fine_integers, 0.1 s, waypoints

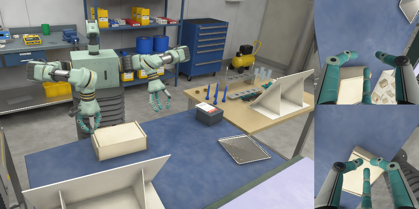R 598 -106 148, 3 0 -100, -100 -6 -3, 20, tips 0 -18 147, 16 9 146, -15 9 146. L 508 267 151, 43 16 -89, 53 75 39, 49, tips 0 33 147, 28 -16 146, -28 -17 146. Base. Camera 1527 -178 764, -82 33 -47, 36 93 4
59768,-10587,14827,-22723,21347,-401,1997,0,-1820,14696,1573,908,14649,-1513,898,14632,50809,26685,15103,8943,25943,4282,4935,0,3263,14680,2820,-1618,14622,-2842,-1651,14631,0,0,0

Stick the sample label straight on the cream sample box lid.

59818,-10620,14844,-22703,21345,-435,1967,0,-1823,14665,1547,851,14670,-1539,926,14646,49391,33565,15750,10182,24749,5662,4964,0,3286,14686,2819,-1601,14636,-2866,-1676,14639,-65,-101,6
